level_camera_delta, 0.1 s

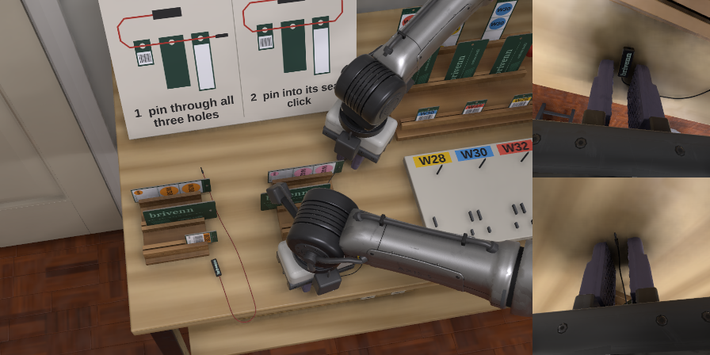R 152 872 500, 0 100 0, 84 0 -55, 16. L 80 872 296, 0 100 0, 94 0 34, 17. Base. Camera 884, 1 89 46, 100 -2 0

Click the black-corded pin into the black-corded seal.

R500501500500500500484 L500501500500500500483 B500500500
